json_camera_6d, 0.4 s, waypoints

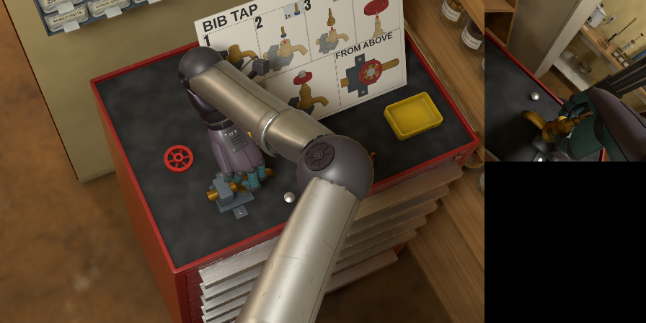R 3 17 1330, -4 43 90, 56 76 -34, 26, tips 15 27 124, 24 68 125, 5 67 125, -10 40 59, -21 40 53. Base. Camera 1300, 4 -43 -90
{"arm": {"position": [0.003, 0.017, 1.330], "rotation": [0.829, -0.492, 0.266, 0.559, 0.758, -0.338], "gripper": 0.026, "thumb": [0.015, 0.027, 0.124], "index": [0.024, 0.068, 0.125], "middle": [0.005, 0.067, 0.125], "ring": [-0.010, 0.040, 0.059], "little": [-0.021, 0.040, 0.053]}, "base": [0.000, 0.000, 0.000]}

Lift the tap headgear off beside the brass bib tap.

{"arm": {"position": [0.004, 0.017, 1.330], "rotation": [0.771, -0.562, 0.297, 0.635, 0.707, -0.311], "gripper": 0.011, "thumb": [0.017, 0.046, 0.118], "index": [0.023, 0.057, 0.122], "middle": [0.005, 0.057, 0.121], "ring": [-0.010, 0.041, 0.057], "little": [-0.021, 0.042, 0.051]}, "base": [0.000, 0.000, 0.000]}
